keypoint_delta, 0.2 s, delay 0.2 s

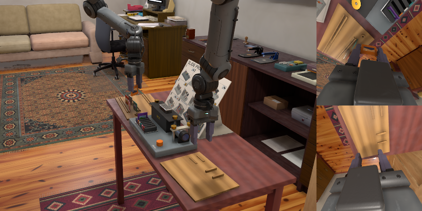R 157 546 997, 0 100 0, 92 0 39, 50. L -112 539 1507, 0 100 1, -61 0 -79, 49. Base. Camera 718, 0 39 92, 100 -1 0

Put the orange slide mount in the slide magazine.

R500500499500500501500499501 L533509415491500517511500483 B500500500
